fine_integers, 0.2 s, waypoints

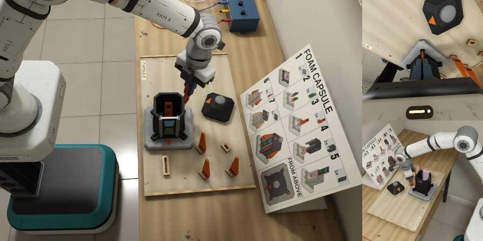R 603 43 140, -12 -12 -99, 72 -70 0, 3. Base. Camera 531 -489 911, 5 48 -87, 100 -3 4
60276,4257,13992,28234,11967,-2468,274,0,0,0

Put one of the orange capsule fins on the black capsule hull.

60013,4089,13206,28205,12012,-2474,0,6,-1,1
